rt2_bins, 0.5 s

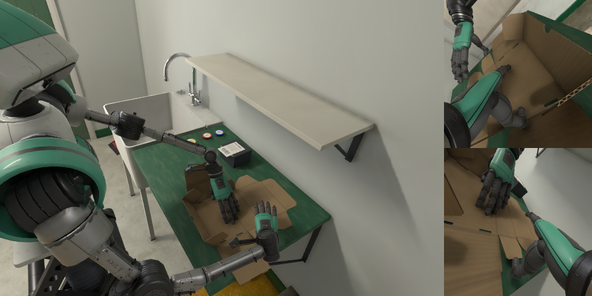R 551 -266 22, 31 16 -94, 51 81 30, 96, tips 12 13 108, 27 143 97, 4 154 102, -18 145 98, -39 124 84. L 485 -63 -3, 2 9 -100, 5 99 10, 96, tips 16 -15 107, 27 -142 99, 5 -157 97, -18 -144 99, -38 -123 85. Base. Camera 99 -642 807, 45 67 -59, 84 -53 5

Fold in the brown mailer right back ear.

0 127 156 155 168 134 139 0 128 128 128 128 128 128 128 128 128 128 128 128 128 128 128 128 128 128 128 128 128 0 128 128 128 128 128 128 128 128 128 128 128 128 128 128 128 128 128 128
